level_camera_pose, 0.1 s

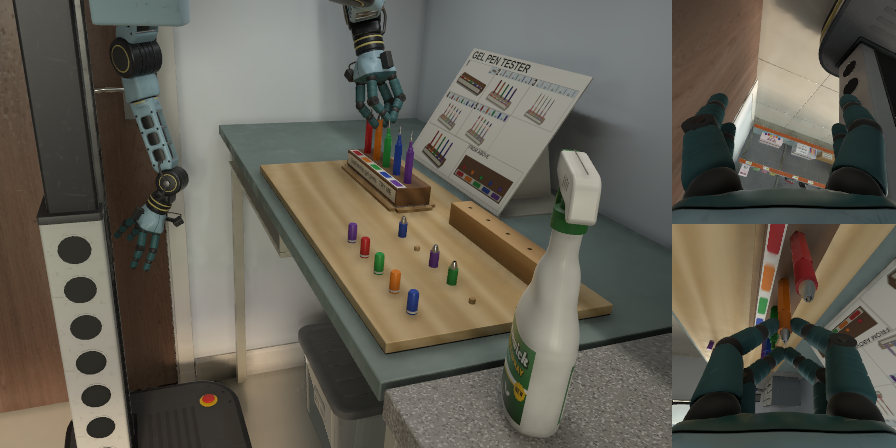R 110 263 1155, 25 91 -34, 80 0 60, 8, tips 18 -11 131, 19 13 131, -19 5 130, -19 -5 130. L -499 680 1344, -51 86 -9, 55 25 -79, 112, tips 19 66 131, 19 -66 131, -19 -66 131, -19 66 131. Base. Camera 1323, 2 40 92, 100 -5 0
R528566539525591466580500560008t500500500i500500500m500500500r500500500 L375670586449586491555525421112t500500500i500500500m500500500r500500500 B500500500

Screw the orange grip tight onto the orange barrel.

R526566538512591459596500530000t500516493i500476487m500481489r500519488 L375670586449586492555525421112
